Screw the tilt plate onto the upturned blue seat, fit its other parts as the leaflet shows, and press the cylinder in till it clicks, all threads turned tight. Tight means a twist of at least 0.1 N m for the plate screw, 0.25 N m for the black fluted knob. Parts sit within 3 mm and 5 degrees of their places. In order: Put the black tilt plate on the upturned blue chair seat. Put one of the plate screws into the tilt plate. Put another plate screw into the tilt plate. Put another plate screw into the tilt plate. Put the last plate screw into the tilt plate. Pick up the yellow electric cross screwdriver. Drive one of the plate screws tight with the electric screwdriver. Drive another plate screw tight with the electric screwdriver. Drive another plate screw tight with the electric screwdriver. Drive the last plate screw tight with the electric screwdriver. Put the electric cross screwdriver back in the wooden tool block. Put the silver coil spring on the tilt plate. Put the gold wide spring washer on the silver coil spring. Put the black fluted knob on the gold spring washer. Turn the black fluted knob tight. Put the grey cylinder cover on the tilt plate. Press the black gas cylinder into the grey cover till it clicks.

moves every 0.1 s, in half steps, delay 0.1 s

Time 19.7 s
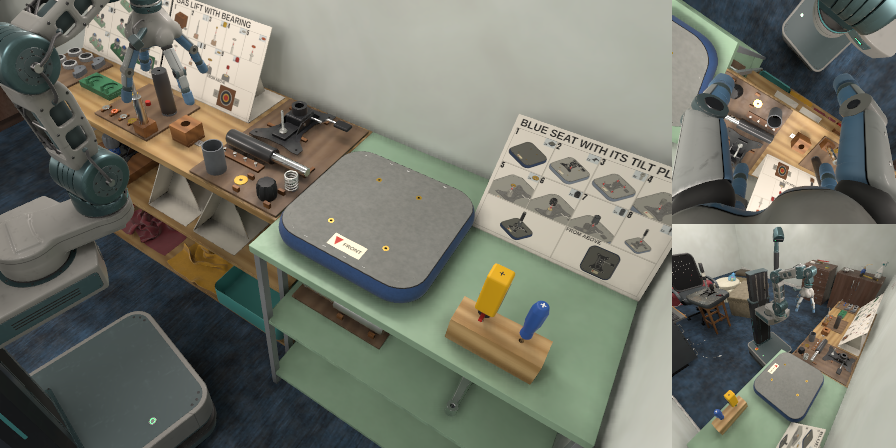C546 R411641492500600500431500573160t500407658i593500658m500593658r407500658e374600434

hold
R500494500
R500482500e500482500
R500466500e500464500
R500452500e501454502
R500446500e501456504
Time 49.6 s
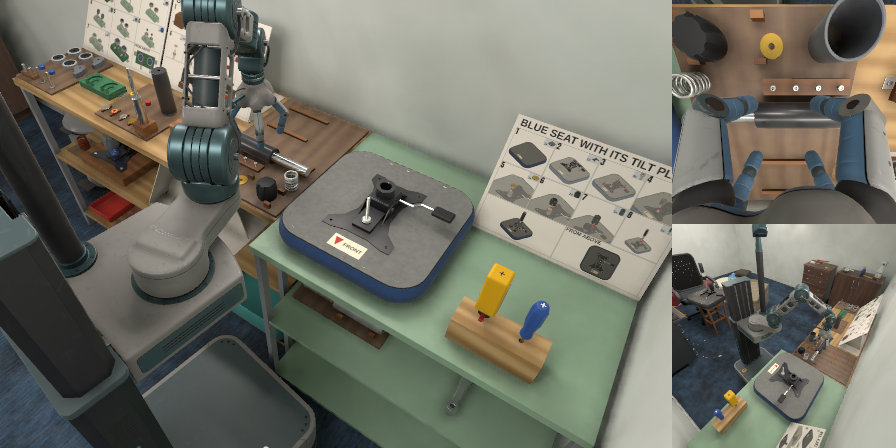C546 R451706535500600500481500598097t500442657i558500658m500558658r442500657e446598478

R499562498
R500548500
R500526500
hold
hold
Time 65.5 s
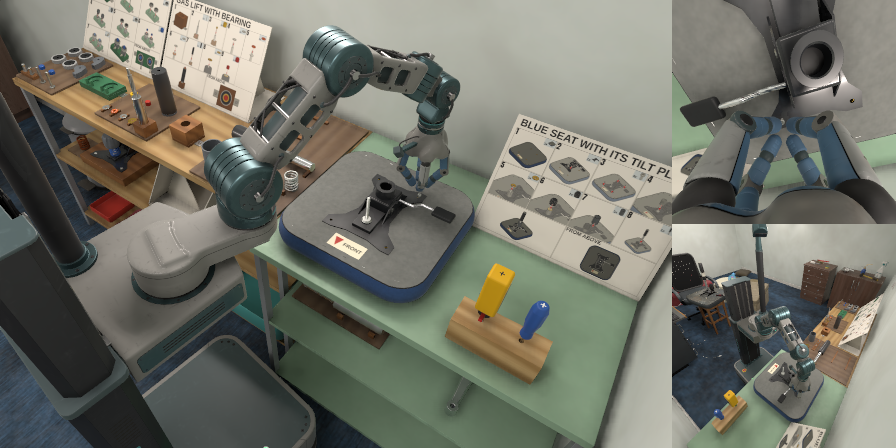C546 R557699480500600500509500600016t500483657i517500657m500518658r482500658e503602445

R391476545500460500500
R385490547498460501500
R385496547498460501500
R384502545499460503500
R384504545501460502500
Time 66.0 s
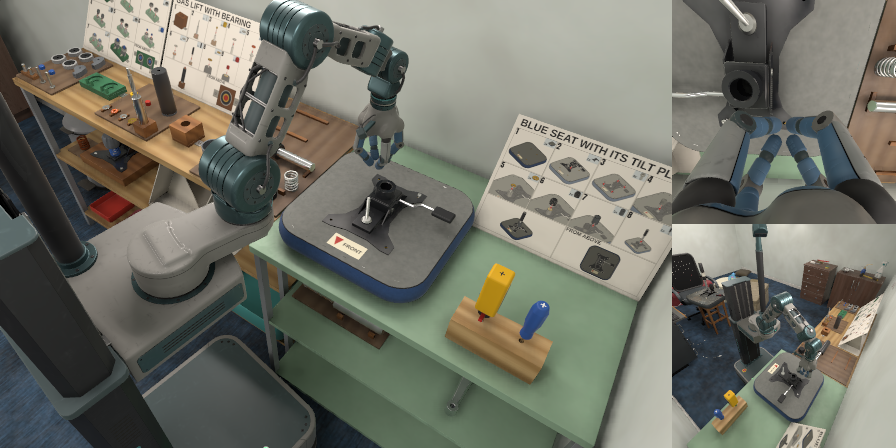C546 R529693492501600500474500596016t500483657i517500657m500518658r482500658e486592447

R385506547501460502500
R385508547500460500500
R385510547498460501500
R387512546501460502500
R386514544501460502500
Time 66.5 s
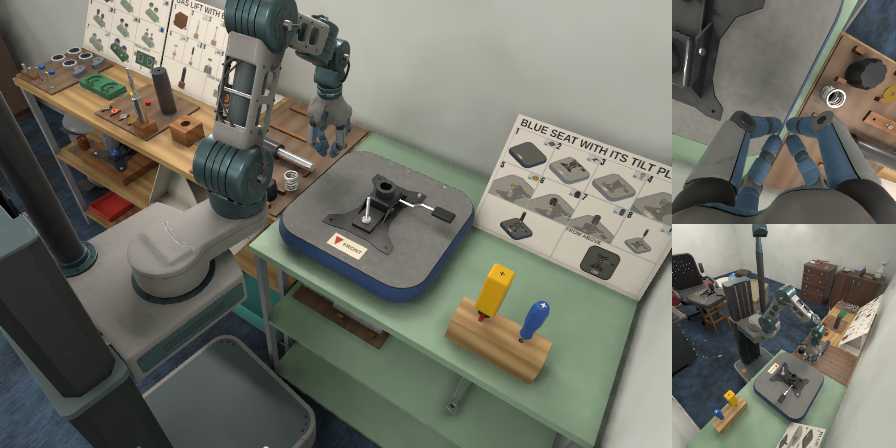C546 R498695505501600500441500580016t500483657i517500657m500518658r482500658e471588452

R386516544500462500500
R384518545500462500500
R387520546500460500500
R389522546501460502500
R390526543501462502500
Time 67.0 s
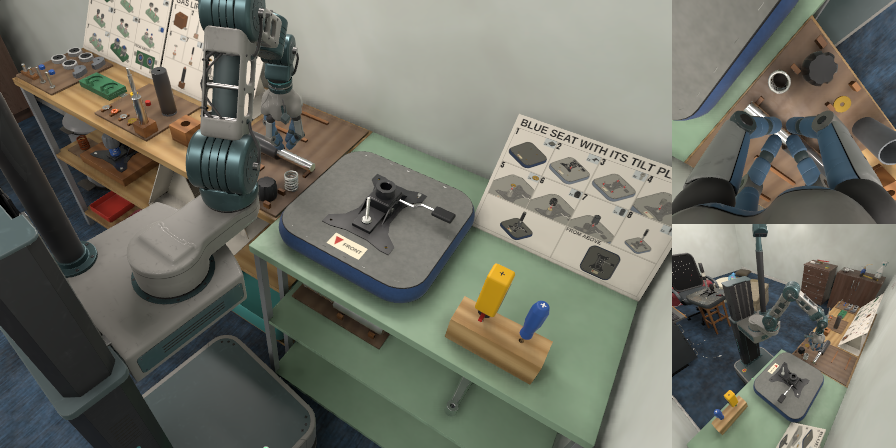C546 R468699517501600500416500554016t500483657i517500657m500518658r482500658e458589461

R399528540500464500500
R413528536500468500500
R431532528501474502500
R452534520503478501500
R476522510
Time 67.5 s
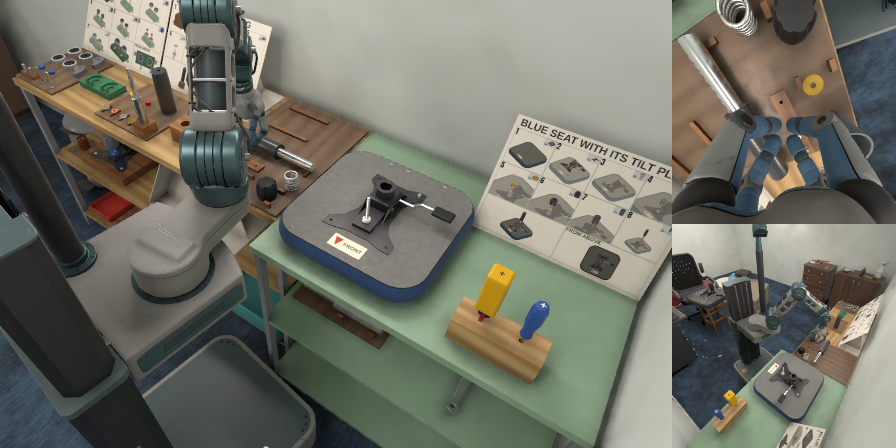C546 R443707527500600499403500526016t500483657i517500657m500518658r482500658e446595473

R492506502500496500500
R500500500500500500500
hold
hold
R501520497
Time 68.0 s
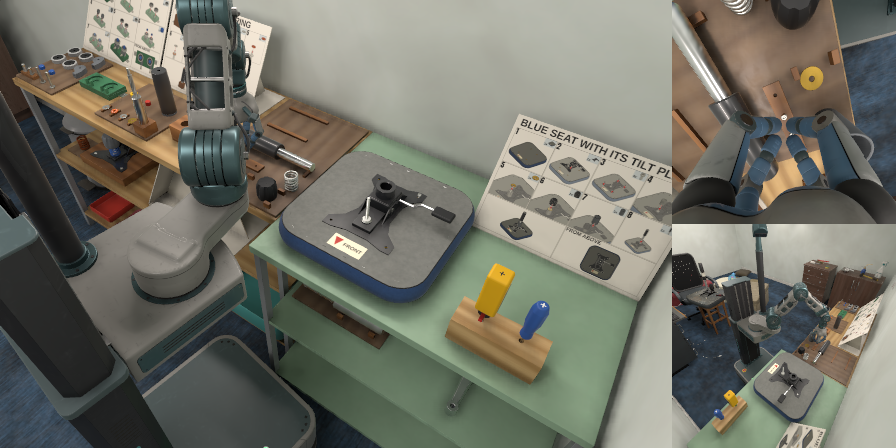C546 R440710528500600500402500520016t500483657i517500657m500518658r482500658e444596475

R503540497
R502548499
R503542501
R502534499
R500526500
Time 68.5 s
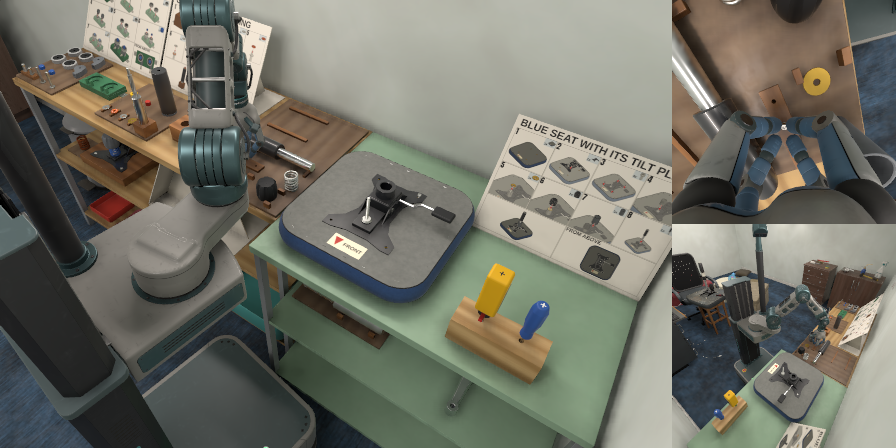C546 R440718528500600500402500520016t500483657i517500657m500518658r482500658e444600479

hold
R500504500
Rt500505500i495500500m500495500r506500500
hold
Rt500505500r501500499
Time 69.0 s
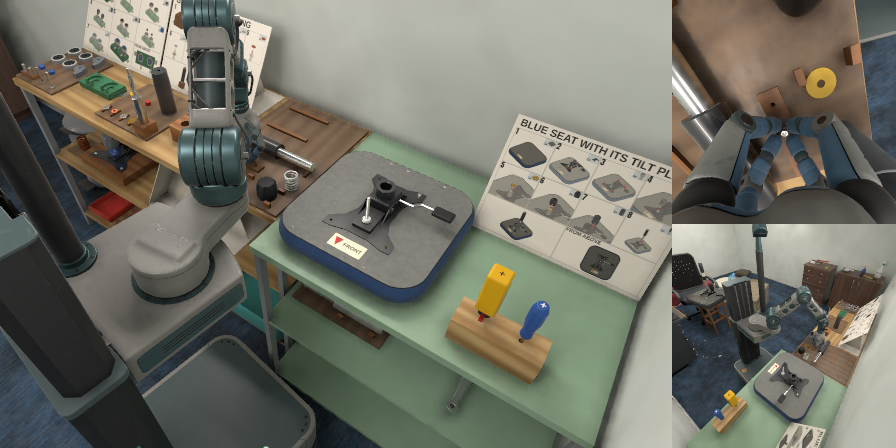C546 R440722528500600500402500520015t500483657i517500657m500517657r483500658e443602481

Rt500505500i495500500m500495500r500500499
Rt500501499i498500499m500498499r505500498
Rt500502498i497500498m500497498r507500498
hold
Rr503500499
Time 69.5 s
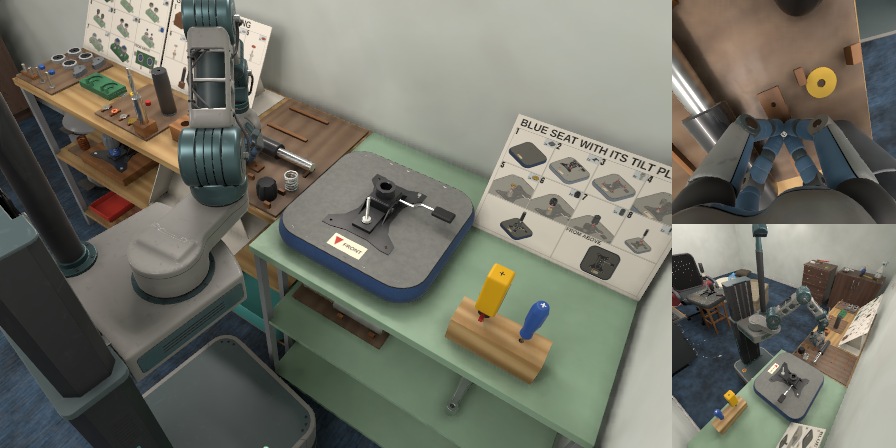C546 R440722528500600500402500520008t500487658i513500658m500514658r486500657e443602481

hold
hold
R501486497
R501468497
R507446496500502500500
R518436492500506500500
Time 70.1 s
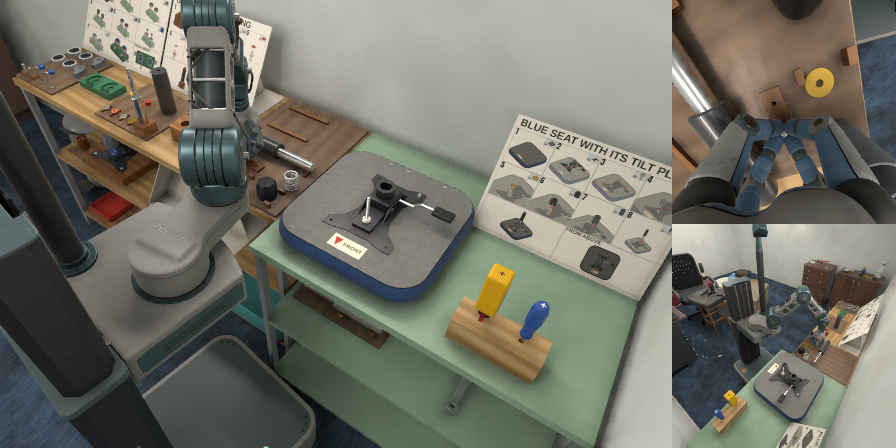C546 R441719528500600500402500520008t500487657i513500657m500514657r487500658e444600479

R557446482500516500500
R595462470498526501500
R618476463498530501500
R623480459500532500500
R625482458500532500500
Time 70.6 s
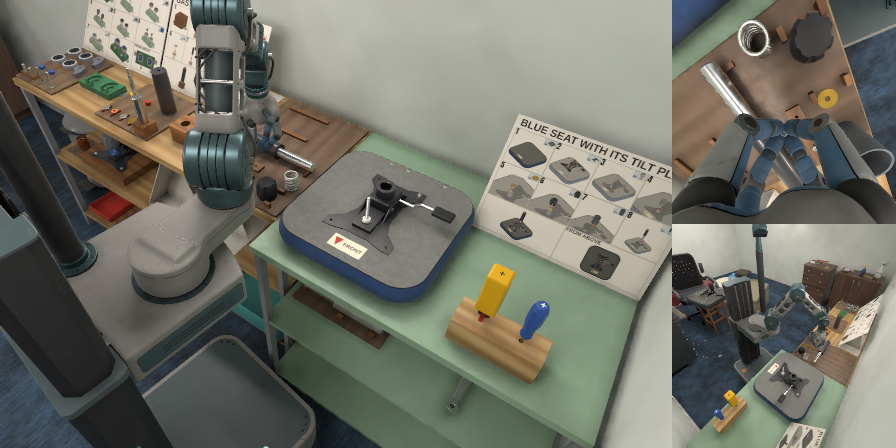C546 R458707522500600500407500536008t500487657i513500657m500514657r487500658e454593469

R627484458500532500500
R625486458500532500500t500501500m501496499r503500499
R625486458498532501500
R626488460498532501500m501496499
R626490460499532498500t500502499m501497498
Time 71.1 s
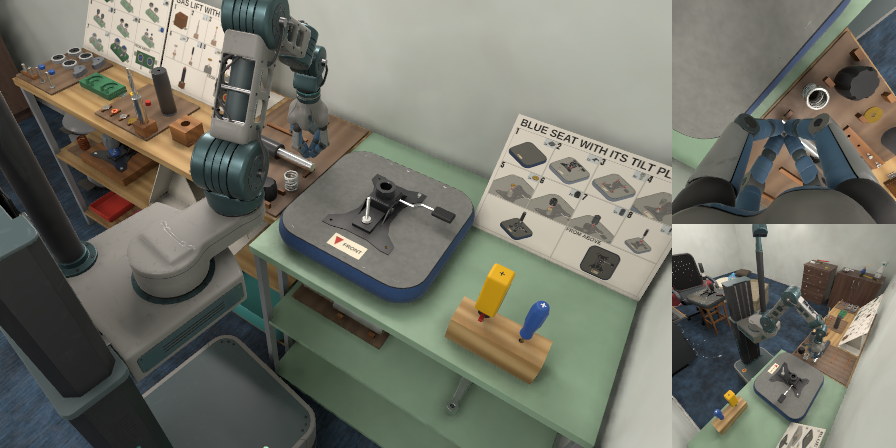C546 R491702511500600500421499562008t500487658i513500657m500513658r487500658e470592459

R621490459499532498500
R616488461500532500500m501497498
R607490466500528500500m501497498
R593494468499524498500m501497499
R576494476499518498500m501497499
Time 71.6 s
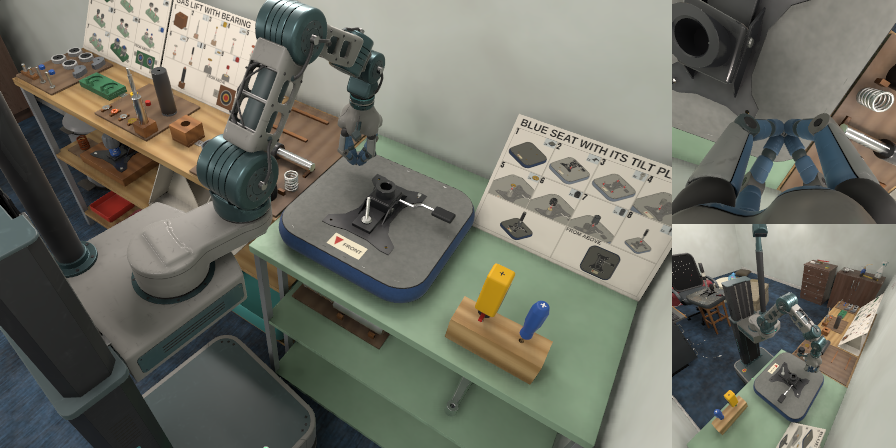C546 R523700501499600500442500581008t500487657i513500657m500513657r487500658e486595453

R559496481502514499500m501497499
R534498487502510499500m501497498
R511498496m501497498
R501498502499500498500m501497498
Rm501497499
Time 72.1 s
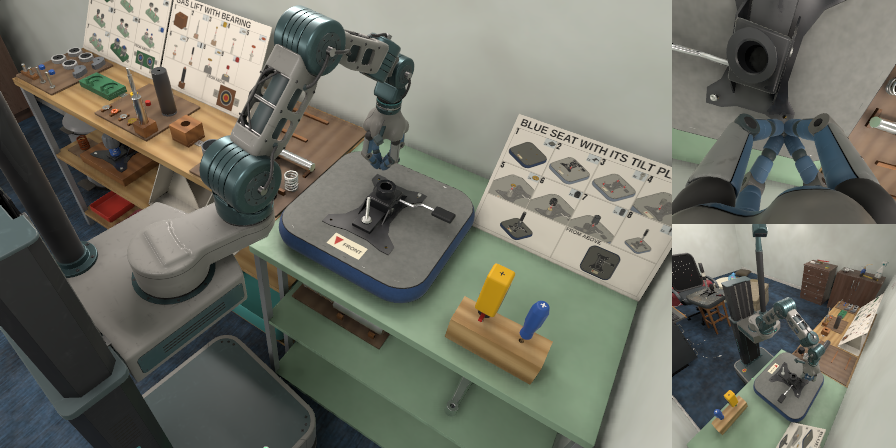C546 R536699496500600501452499588008t500487657i513500657m500513657r487500658e492598451

Rm501497499
R498510501m501497499
R499528503m501497498
R501538502m501497498
R501536502m501497499
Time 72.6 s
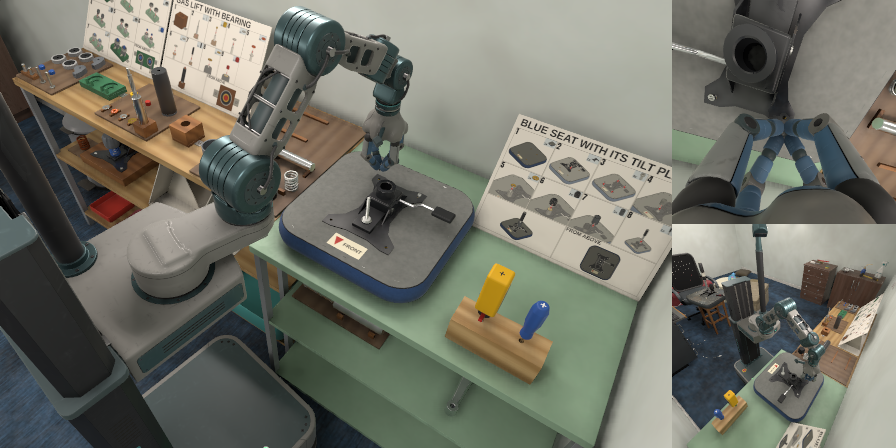C546 R536701497500600500451500587008t500487657i513500657m500514657r487500658e493599452

R500528500m501497499
R500520500m501497499
R500514500m501497498
Rm501497498
Rm501497499
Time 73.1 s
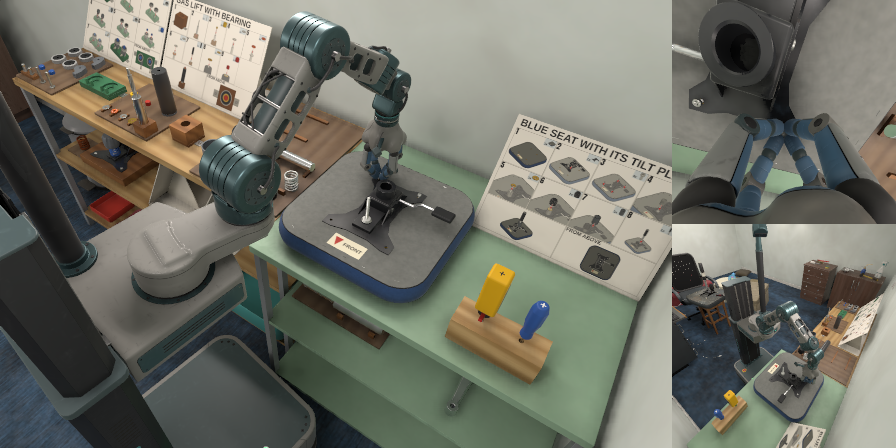C546 R536708497500600500451500587008t500487657i513500657m500514657r487500658e495602454

Ri498500499m501497499r504500498
hold
Rm501497499
R500502500i497500499m501497499
R500504500m501497499
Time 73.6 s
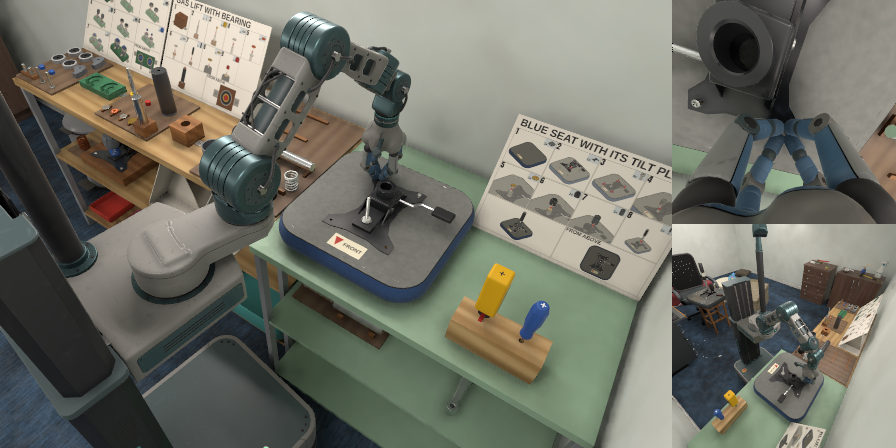C546 R536708497500600500451500587008t500487657i513500657m500514657r487500658e495602454

R500504500m501497498
R500504500i498500499m501497499
Rm501497499r503500499
R500504500m501497499
Rm501497499
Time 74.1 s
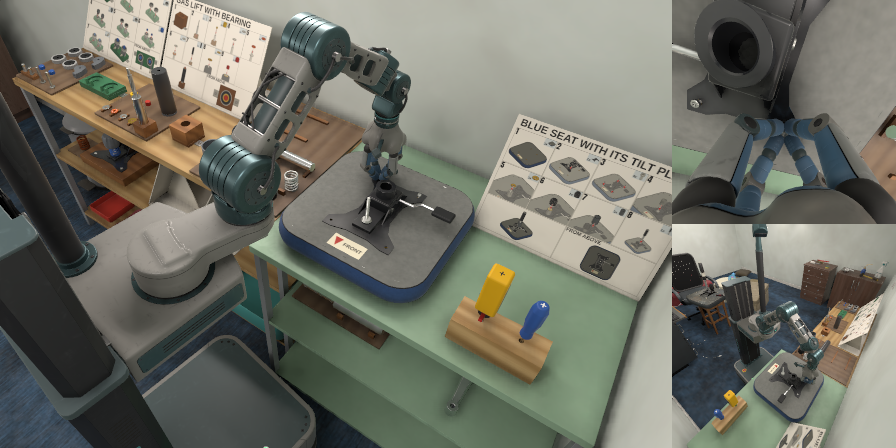C546 R536709497500600500452500587007t500487657i513500657m500513657r487500658e495602455

Ri497500498m501497498
Rm501497498
Rt500501499i498500499m501498499r502500499
Rt500500501i500500501m500500501r500500499
Rt500498500i503500500m500502500r498500500
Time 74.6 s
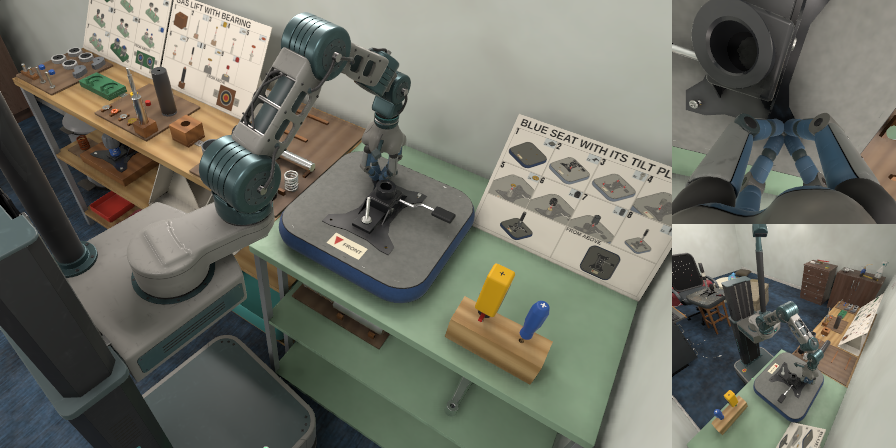C546 R536709497500600500451500587008t500487657i513500657m500513657r487500658e495602455

Rt500496500i504500500m500504500r496500500
Rr496500500
hold
hold
Rt500499500
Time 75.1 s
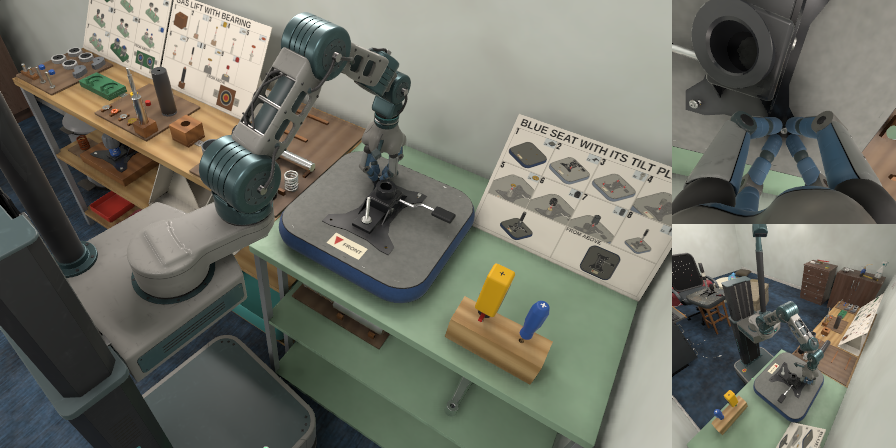C546 R536709497500600500451500587016t500483657i517500657m500518658r482500658e495602455

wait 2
R500468500
R492440502
R456446514500506500500
R415472529498510501500
R389492541498512501500
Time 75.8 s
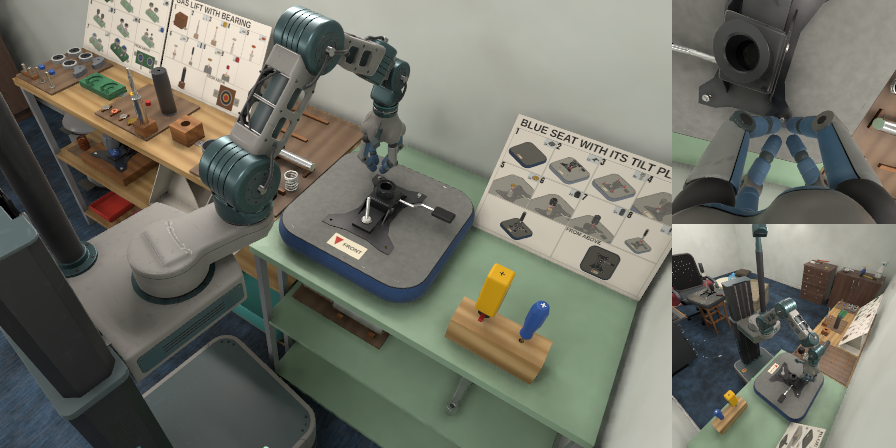C546 R532701498500600501453500588017t500482657i518500657m500518658r482500658e491597453

R379502542500514500500
R377508541500516500500
R375512544501516502500
R376512546501514502500
R377512543500514500500
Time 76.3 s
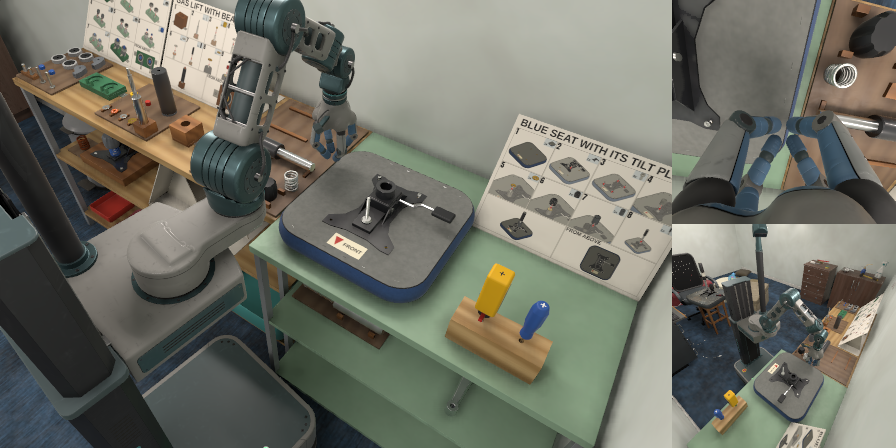C546 R501701509500600500465500594017t500482657i518500657m500518658r482500658e474592459

R377514543498514501500
R377516543498516501500
R377516543500516500500
R377514543503514501500
R381514542501514502500
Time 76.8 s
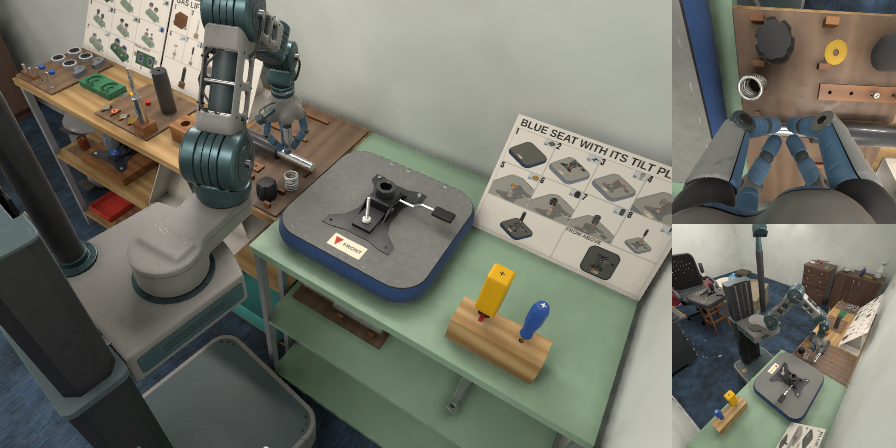C546 R469705521501600500479501598017t500482657i518500657m500518658r482500658e456592468

R387514540500514500500
R398514536500512500500
R411512530500510500500
R428510525501508502500
R442508521503506501500
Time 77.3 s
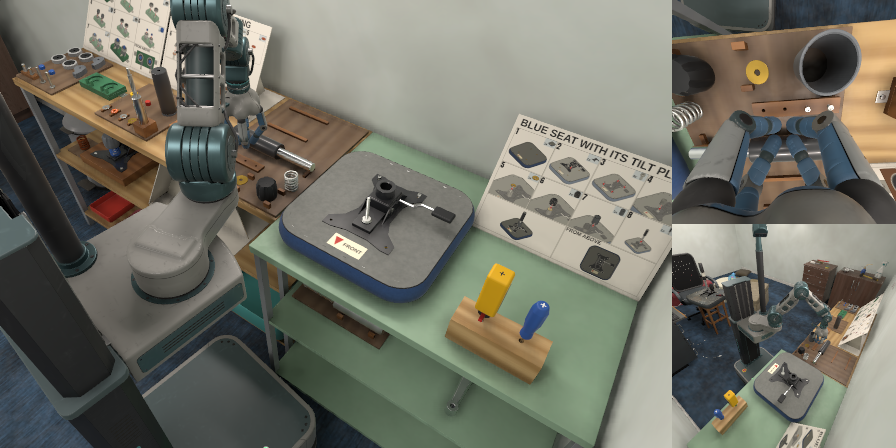C546 R440709531500600499490501600017t500482657i518500657m500518658r482500658e440596477

R466504513
hold
hold
hold
hold
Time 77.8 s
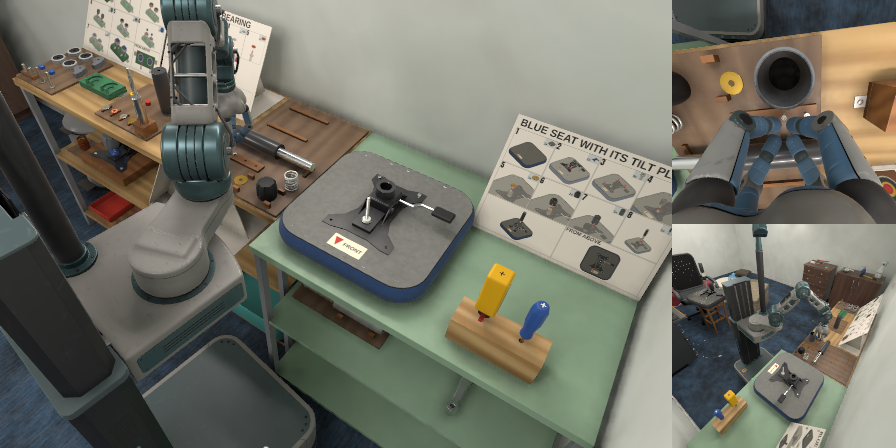C546 R432710534500600500493500600017t500482657i518500657m500518658r482500658e435597479

R500520500
R502542499
R499548498
R500542500
R500532500
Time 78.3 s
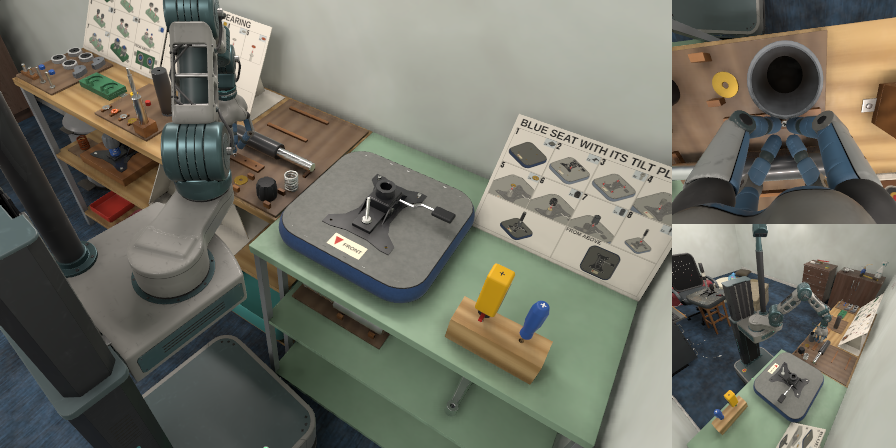C546 R432717534500600500493500600017t500482657i518500657m500518658r482500658e435600483

R502524499
R500514500
hold
hold
Rt500505500i495500500m500495500r505500500
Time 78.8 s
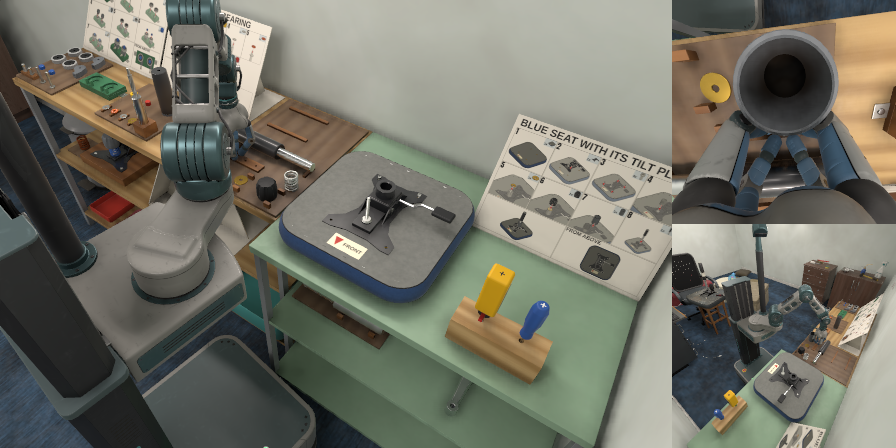C546 R432722534500600500493500600016t500482657i518500657m500517657r482500657e435603485

hold
Rt500505500i495500500m500495500r505500500
Rt500505500i495500500m500495500r505500500
R499502498t500501499i498500499m500498499r502500499
Rt500502499i497500498m500496498r503500498
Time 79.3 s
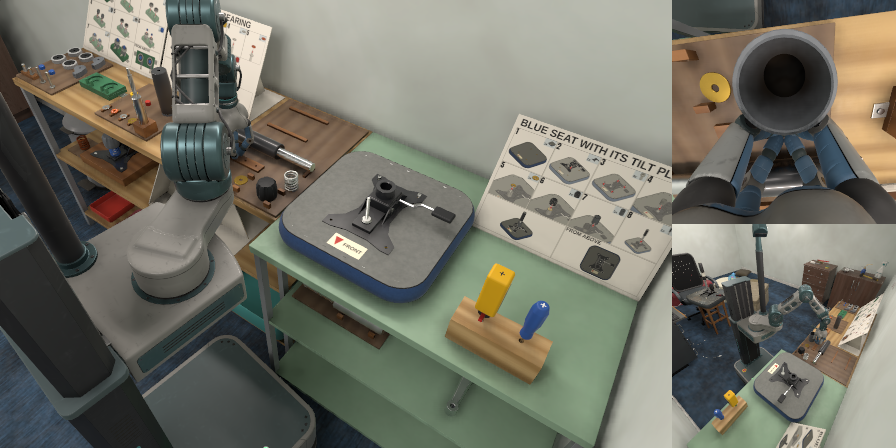C546 R432722534500600501493499600008t500487658i513500658m500514658r487500658e435603485

hold
Rt500502499
hold
hold
R499486498
R501466497
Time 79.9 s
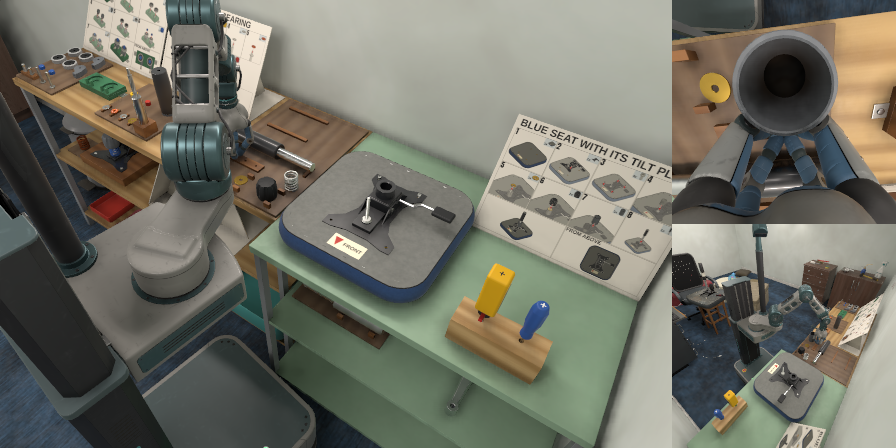C546 R432722534500600501493499600007t500487658i513500657m500513658r487500657e435603485

R502440499500502500500
R505422496
R521408481498506501500
R544404459498508501500
R568416436500510500500
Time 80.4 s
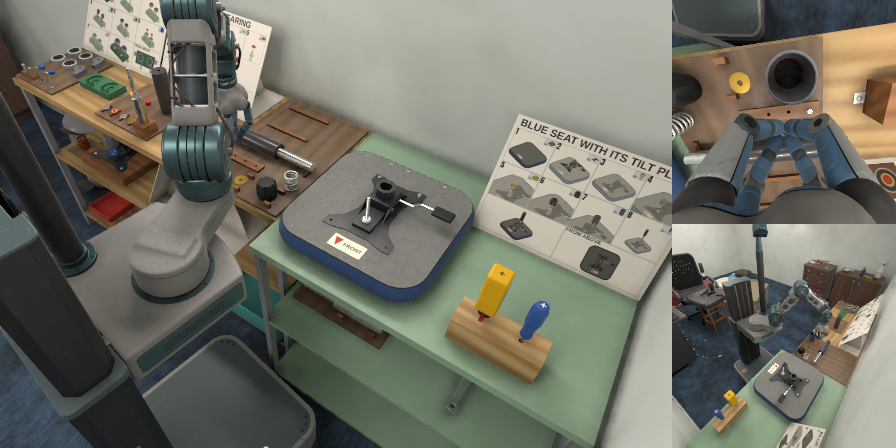C546 R435703531500600500496500600007t500487658i513500657m500513658r487500657e437595476

R582434422500510500500
R592450414497510499500
R596460411496510499500
R597470408498510501500
R598476406498510501500
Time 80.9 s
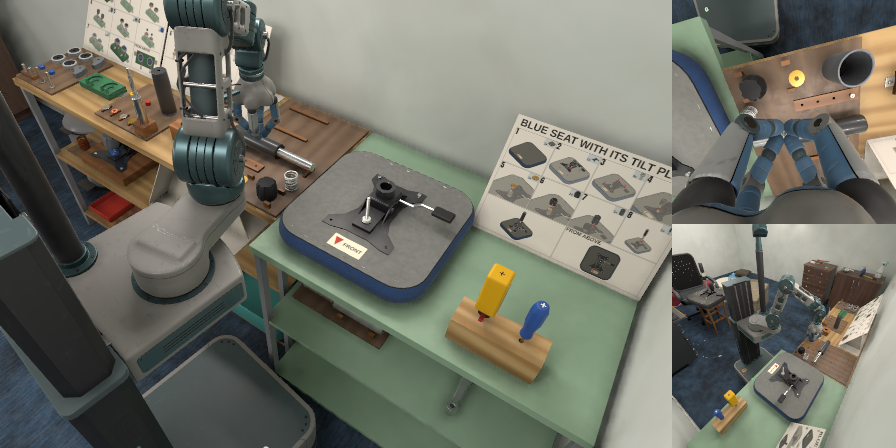C546 R457688510500600501505499600007t500487658i513500657m500513658r487500657e448583452

R600478405498510501500
R600482405498510501500
R600484405497510499500
R599486408497510499500
R599490408498510501500
